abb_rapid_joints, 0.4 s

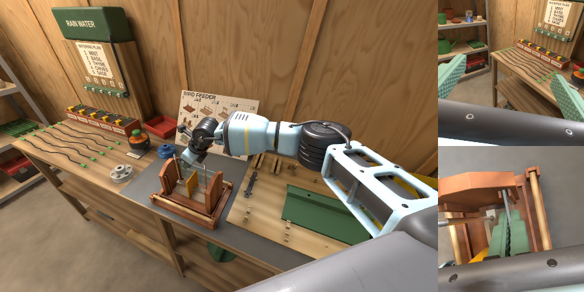R joints 91 20 -94 73 -97 53 5, 595 -36 123, 31 36 -88, 76 -64 0, 2. L joints 2 40 74 139 -113 79 -7, 285 556 436, 98 19 -9, 17 -97 -17, 110. Torso joints 515. Base. Head -16 38. Camera 98 -24 593, 76 -22 -62, -28 -96 0
T_ROB_R: MoveAbsJ [90.7,20.0,-94.2,73.0,-97.1,53.1,4.7], vmax, fine, tool0;
T_ROB_R: g_MoveTo 2.3;
T_ROB_L: MoveAbsJ [2.3,40.0,74.3,138.9,-112.9,79.4,-6.6], vmax, fine, tool0;
T_ROB_L: g_MoveTo 110.0;
Set_torso [515.1];
Set_base [0.0,0.0,0.0];
Set_head [-16.4,38.0];

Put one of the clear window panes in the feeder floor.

T_ROB_R: MoveAbsJ [90.6,20.0,-94.3,73.1,-97.3,53.0,4.8], vmax, fine, tool0;
T_ROB_R: g_MoveTo 0.0;
Set_base [0.1,0.1,0.0];
